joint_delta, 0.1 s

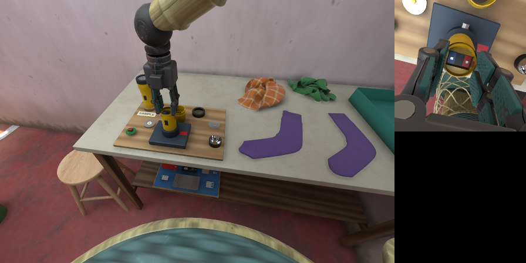R joints 147 3 55 107 -34 -59 70, 549 171 158, 0 1 -100, -3 -100 -1, 40. Torso joints 436. Camera 130 11 486, 69 10 -72, 14 -99 0

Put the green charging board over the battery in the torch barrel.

R500500500500500500500509
